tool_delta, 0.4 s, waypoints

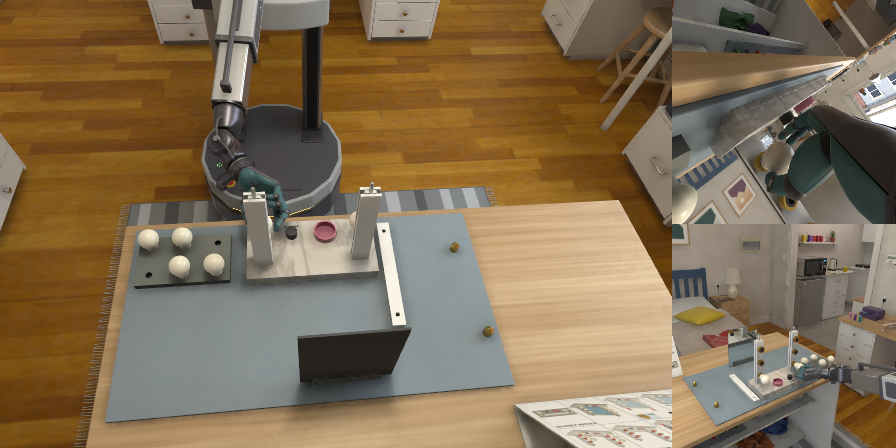R -123 885 597, 5 -7 -100, 94 33 3, 50, tips 15 15 122, 24 80 123, 6 80 123, -9 31 79, -18 32 70. Base. Camera 973, 4 83 56, 100 -5 0

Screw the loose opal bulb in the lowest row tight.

R500500500500501499494t500500500i500494500m500493500r500499499l500500501 B500500500
